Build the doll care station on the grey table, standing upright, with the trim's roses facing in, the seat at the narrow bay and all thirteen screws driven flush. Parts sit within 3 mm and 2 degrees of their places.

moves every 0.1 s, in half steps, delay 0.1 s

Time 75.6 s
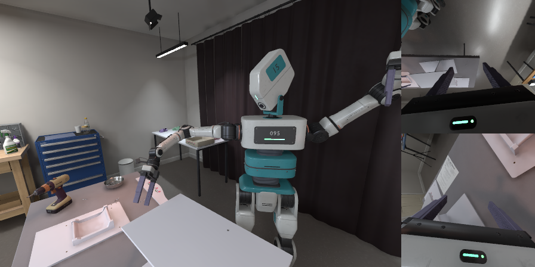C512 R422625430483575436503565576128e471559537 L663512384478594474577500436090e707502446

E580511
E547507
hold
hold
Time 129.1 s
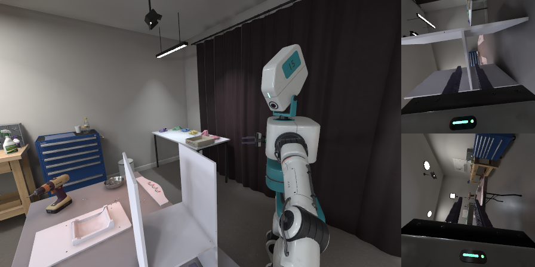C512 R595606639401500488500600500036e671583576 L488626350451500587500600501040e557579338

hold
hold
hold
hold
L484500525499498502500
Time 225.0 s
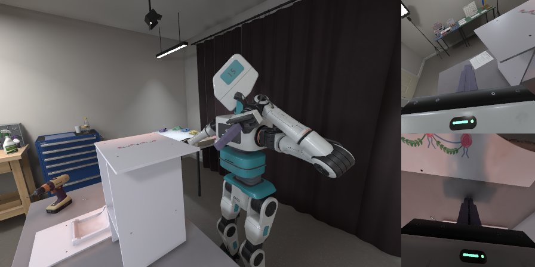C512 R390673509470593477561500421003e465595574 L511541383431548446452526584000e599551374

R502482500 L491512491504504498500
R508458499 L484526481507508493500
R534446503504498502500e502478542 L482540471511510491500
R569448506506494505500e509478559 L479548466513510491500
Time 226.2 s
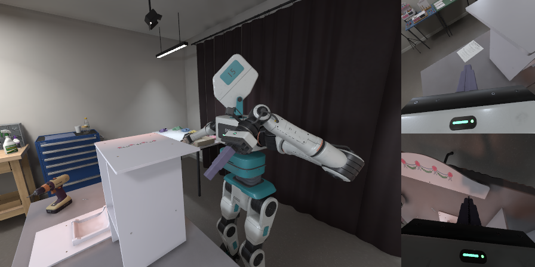C512 R424652512461591484567516427002e470587595 L501560369432566467470516594000e609556376

L500500500
hold
B501500500
B510500501
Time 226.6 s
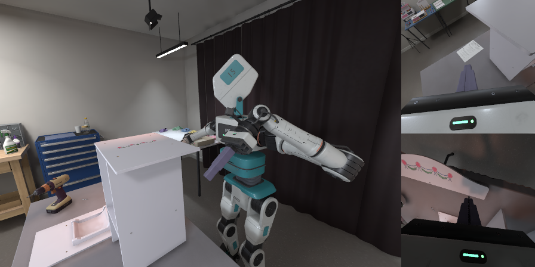C512 R425652512462591485567516427002e470587595 L501561369432566468470516594000e609556376

B525500502
B539500503
B544500503
B539500502
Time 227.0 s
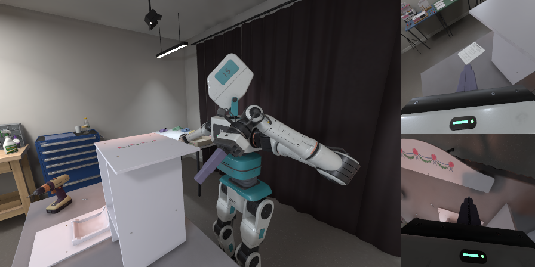C512 R412652504462591485567516428002e457587587 L489561361432566467469516594000e597556369

B525500501
hold
hold
hold
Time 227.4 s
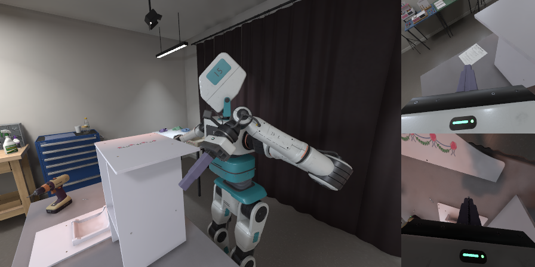C512 R406652500462591485567516428002e451587583 L484561358433566467469516594000e592556365

hold
hold
hold
hold
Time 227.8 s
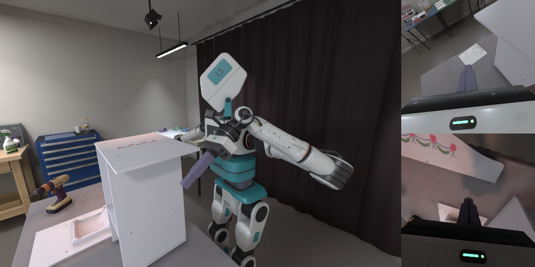C512 R407652501462591485567516428002e452587584 L484561358432566467469516594000e592556366

L526518476508486501524
L557540452516470501500
L581558436522458500500
L591568427526450502500
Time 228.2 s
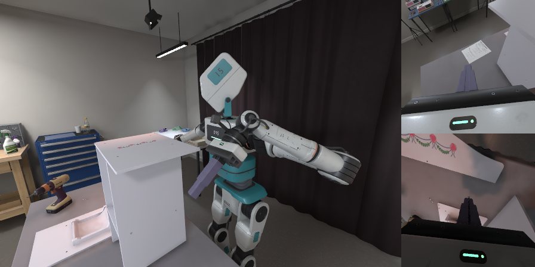C512 R407652500462591485567516428002e451587584 L495568349439569461451506587016e605552370

L595574427528446502500
L597578431528446502500
L599580434528444500500
L600582438528444500500e530480528
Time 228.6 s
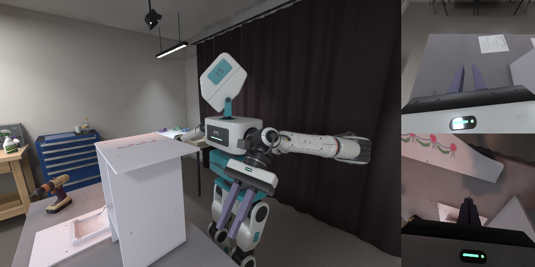C512 R407652501462591485567516428002e451587584 L516585334456578455420488559024e619543380

L598586443530444502500
L596588447530442502500
L597592453530440500500
L597594459530442500500
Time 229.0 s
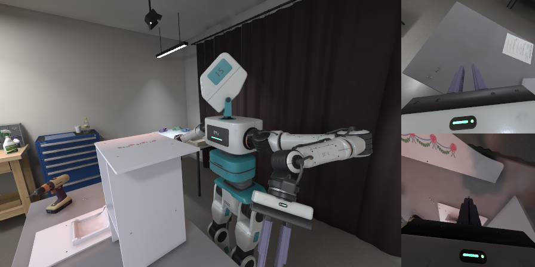C512 R407652501462591485567516428002e451587584 L535602323471586458405479521024e622540384

L596594463530442502500
L596596465530440502500
L592598469530440500500
L590600473530442500500
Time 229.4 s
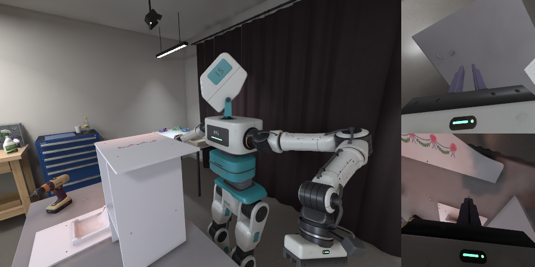C512 R407652500462591485567516428002e451587584 L559626314489595472408479466024e620541382

L591600477530440502500
L589598479530440502500
L581592484528446500500
L571586489526452500500
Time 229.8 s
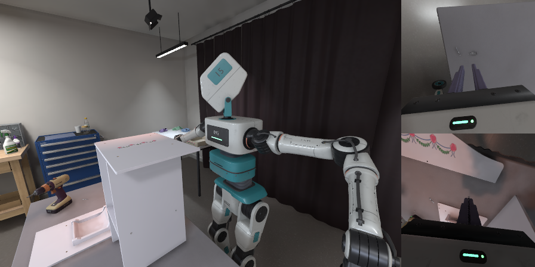C512 R407652500462591485567516428002e451587584 L578648310495600492432491427024e613549375

L558568492520460501500
L542546493512472499500
L522522496506486498500
L506506498
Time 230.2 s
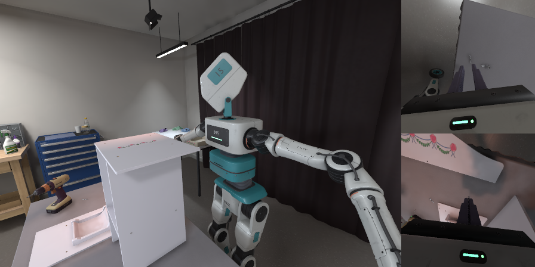C512 R407652500462591485567516428002e451587584 L587659309495600503450500413024e607557371

hold
hold
hold
hold
hold
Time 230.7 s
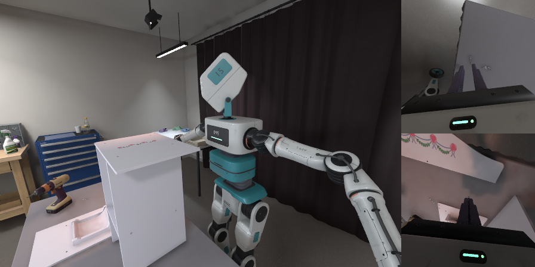C512 R407652500462591485567516428002e451587584 L587659309496600503450500413024e607557371

L499522492
L499546486
L499554486500502500500
L499548488
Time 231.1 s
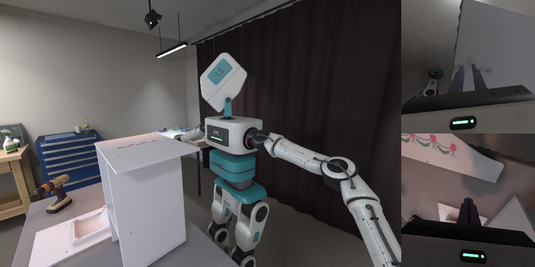C512 R407652500462591485567516428002e451587584 L587666306496600503450500414024e601563370

L499540492498502500500
L500534496
L500524498
L500516500500500500500
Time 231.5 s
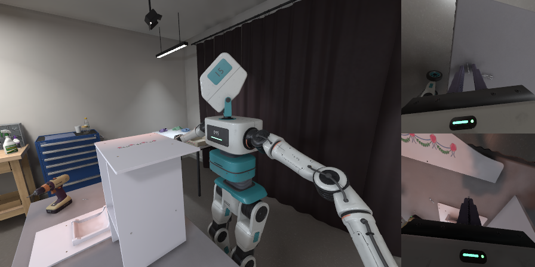C512 R407652500462591485567516428002e451587584 L586674305495600502449500414024e597569369

L502508500
hold
hold
L500506500500500500476
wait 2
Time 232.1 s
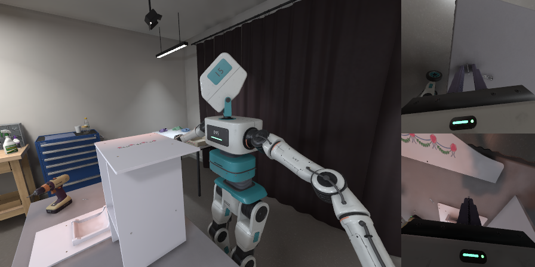C512 R407652501462591485567516428002e451587584 L586674305495600502449500414024e596570369

hold
hold
hold
hold
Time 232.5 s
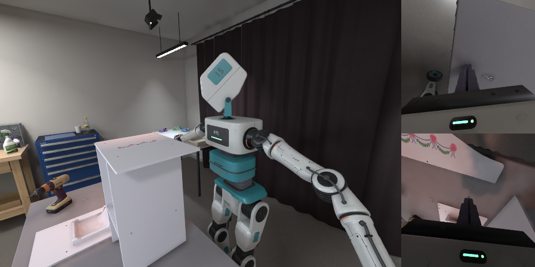C512 R407652501462591485567516428002e451587584 L587674306496600503449500414002e596570369

hold
R483472487503482508500 L496492498
R462440475507464516500 L496478500
R449416468510452521500 L496462506
R443404466514444525500 L491456517
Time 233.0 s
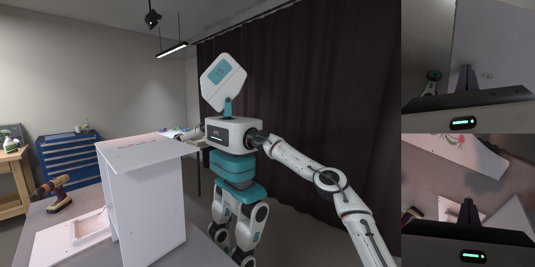C512 R401644497458589481578524442002e449583583 L586671306496600502449500414002e600565369

R443396468516440529500 L484460533502498502500
R446394472518442531500 L475468548504496502500
R448392478522444530500 L472472558506496502500
R452390481524444530500 L470476560
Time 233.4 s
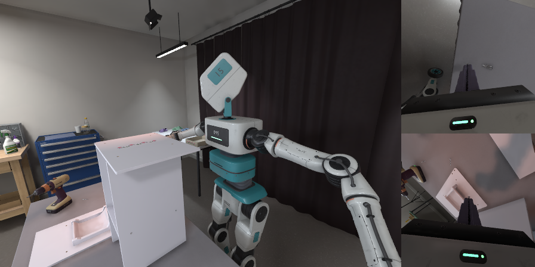C512 R391624491451583472587544478002e445578581 L583664312495600503451500413002e606557371

R459388483526444530500 L468482561504498504500
R463386485526444530500 L468486561506496504500
R471384482526444530500 L471490562506496504500e521484512
R478382480526444530500 L471492562504496502500
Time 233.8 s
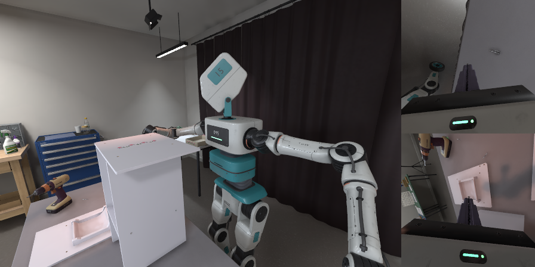C512 R380596487446577465571564529002e440567577 L576659327493600506453502412002e614548376

R488382475526444530500 L467494563504496502500
R498382470524444530500 L469498563504496502500
R506382467522444532500e486454475 L469500563504496504500
R515382465521444535500e488450479 L469502563504498504500
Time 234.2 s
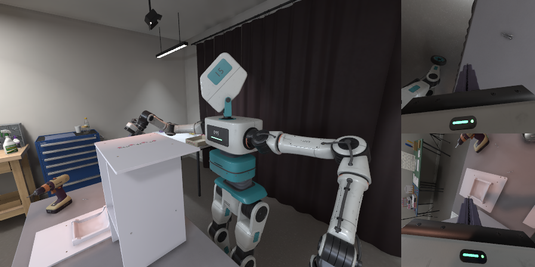C512 R378573482446573457541567562002e437560573 L569658339492599508455503411002e616546378

R525382462519444537500 L469502563506498502500
R533384459517444537500 L469504563506496502500
R539386459517446539500 L469504563504496502500
R547386460515448541500 L469504563504496502500
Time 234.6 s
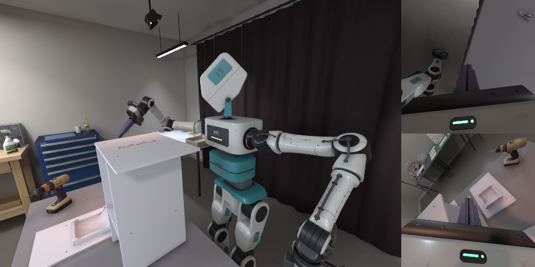C512 R385544473449565443487559580002e435547565 L562659355490599511458506409002e617544379

R555386460513450543500 L470502560504496504500
R559390460513452545500 L470502558504498504500
R565392461512452549500 L474500552504498502500
R570396465512454549500 L475500546504498502500
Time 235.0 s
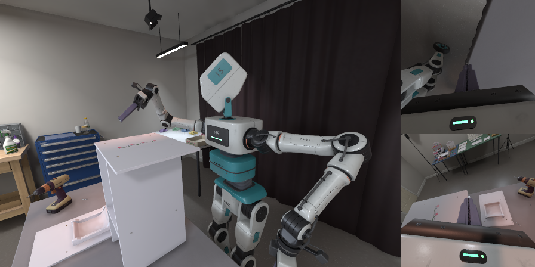C512 R397519464453555431441538571002e434538559 L555659368488598513460507409002e616544378

R570404469510458547500 L479498540502498502500
R568414473507464544500 L482498533502498502500
R557434480505472534500 L486498527
R541454485504480524500 L490500521
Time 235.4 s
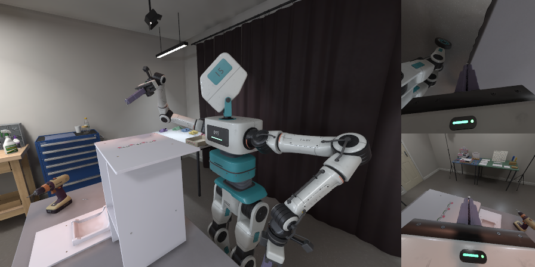C512 R410501458457546422416511553002e435531554 L551659375487598515461508408002e616544378

R520476493503490514500 L495500512
R506494498500496504500
hold
hold
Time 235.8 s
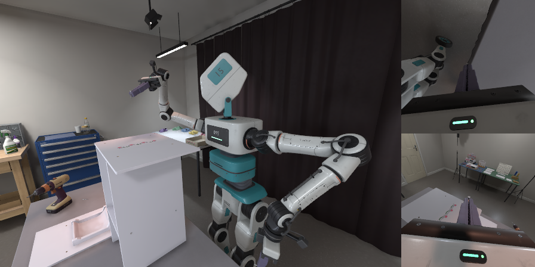C512 R416494456459542419411500545002e436528552 L550659378486598515461509408002e616544378

L500500498500498500500
hold
L500500500 B498500495
B493500481
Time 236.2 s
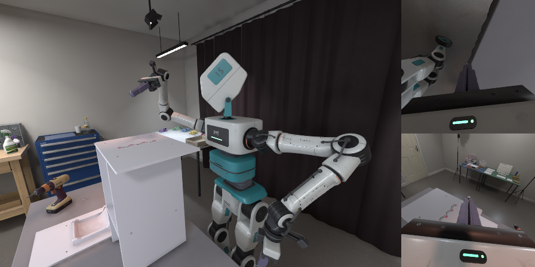C512 R416494456460542419410500545002e436528553 L550659378486598515462509408002e616544378

R500498502 B487500463
R501498506 L500498502 B482501450
R501498506 L498498502 B481501446
B483501452
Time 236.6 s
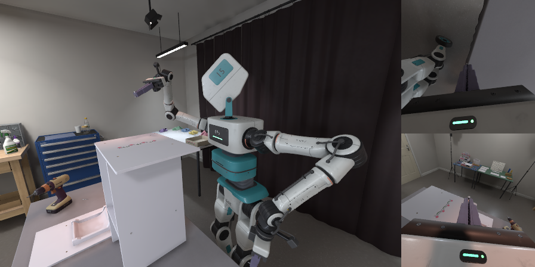C512 R417494476450542424417500555002e451528572 L541659382488598517451509413002e604544373

B488500467
B495500486
R498502494502500499500 L501502498
hold
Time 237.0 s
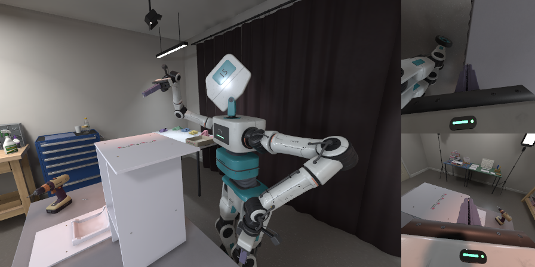C512 R420494489444542429421500562002e459528579 L535659385489598517444509417002e599544371

hold
hold
hold
R500500500
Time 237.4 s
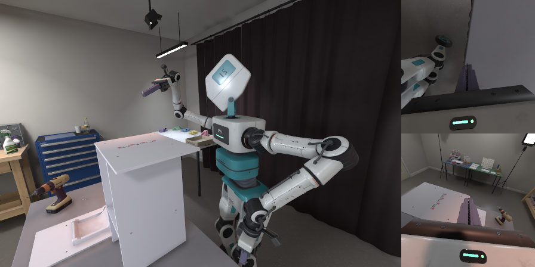C512 R419494488444543429421500561002e458528578 L535659385489598517445509417002e600544371

hold
hold
R505532488500506500500
R509568474500512500500
R513598465500516500500
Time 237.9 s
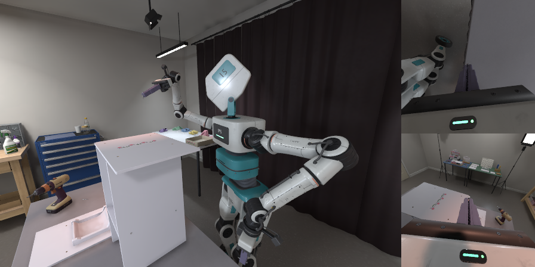C512 R420497487443543430422500563002e458529579 L535659385489598517445509417002e600544371

R514610463500516500500
R514608463499516498500
R516596467501516498500
R513576473502512499500
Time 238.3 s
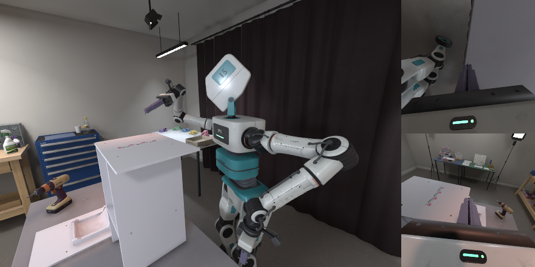C512 R423519479435542437431500572002e456538579 L535659385489598517445509417002e600544371

R509554481500508500500
R504530491
hold
hold
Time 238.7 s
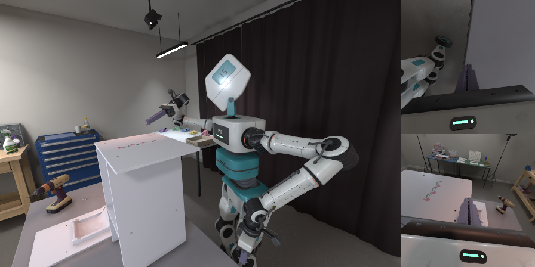C512 R425532475431542442436500577002e454542576 L535659385489598517445509417002e600544371

R500498500500502500500
hold
R500500500
hold
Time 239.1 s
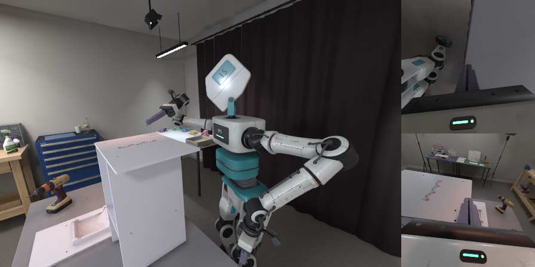C512 R425532475430542442436500577002e454541576 L535659385489598518445509417002e600544371

hold
R510512485
R522524469
R527530463
R524530468
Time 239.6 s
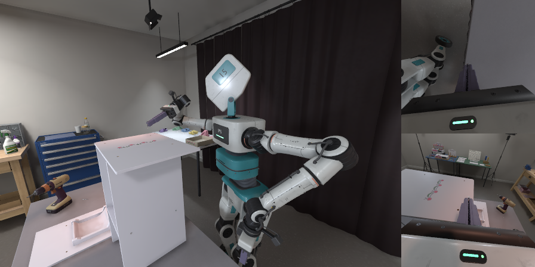C512 R427534472430542442436500577002e453542573 L535659385489598517445509417002e600544371

R515526479
R507526490
R503522497
R502518499
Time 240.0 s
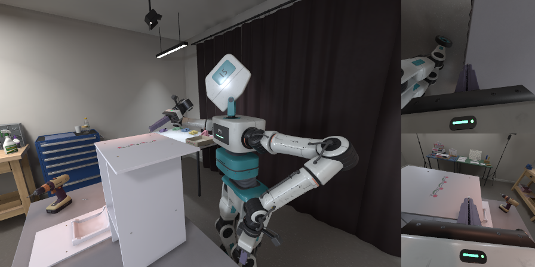C512 R431540467430542442437500577002e452543569 L535659385489598518445509417002e600544371

R500516500
R498514501
R498508501
R500502500
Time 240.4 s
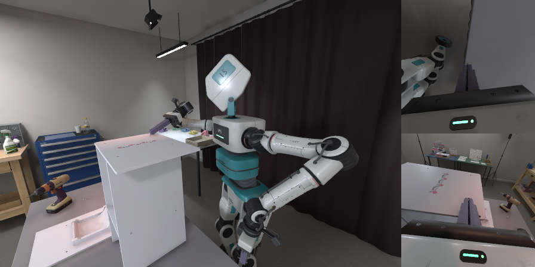C512 R431544467430542442436500577002e452546570 L535659385489598518445509417002e600544371

hold
hold
R500500500502500499516
hold
R500500500500500500500
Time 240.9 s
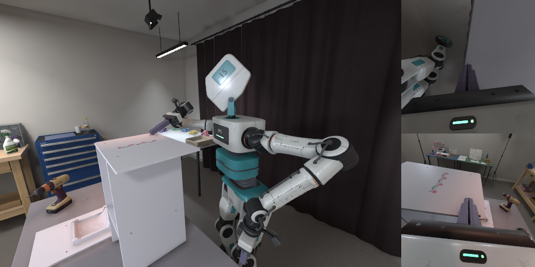C512 R431544467430543443436500577002e452545569 L535659385489598517445509417002e600544371

hold
hold
hold
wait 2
R513486511
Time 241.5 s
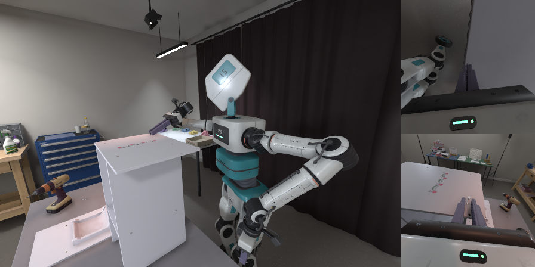C512 R431544467430543443436500577018e452545569 L535659385489598517445509417002e600544371

R525472522
R530468525498500501500
R524474520
R513486511
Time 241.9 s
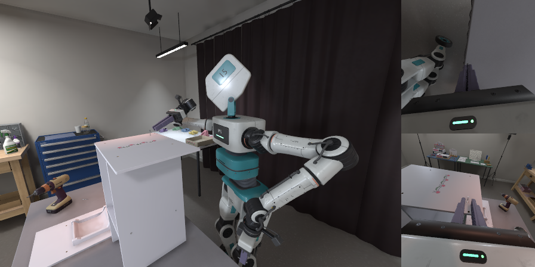C512 R436539471430542442436500577018e453542571 L535659385489598518445509417002e600544371

hold
hold
hold
B497500500
B488500500
